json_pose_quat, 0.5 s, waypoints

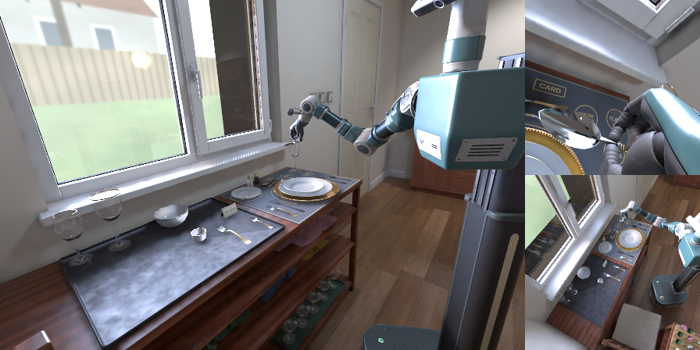R 480 -602 989, -2 2 -100, 60 -80 -3, 0, tips 18 36 106, 19 52 108, 7 45 63, -10 42 56, -22 42 51. Base. Camera 409 714 1245, 19 -93 -31, -98 -18 -7
{"arm": {"position": [0.480, -0.602, 0.989], "rotation": [0.013, -0.949, -0.314, 0.004], "gripper": 0.000, "thumb": [0.018, 0.036, 0.106], "index": [0.019, 0.052, 0.108], "middle": [0.007, 0.045, 0.063], "ring": [-0.010, 0.042, 0.056], "little": [-0.022, 0.042, 0.051]}, "base": [0.000, 0.000, 0.000]}

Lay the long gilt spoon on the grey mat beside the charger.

{"arm": {"position": [0.405, -0.618, 0.923], "rotation": [0.045, -0.998, -0.047, 0.000], "gripper": 0.001, "thumb": [0.019, 0.041, 0.104], "index": [0.019, 0.048, 0.106], "ring": [-0.011, 0.042, 0.056]}}
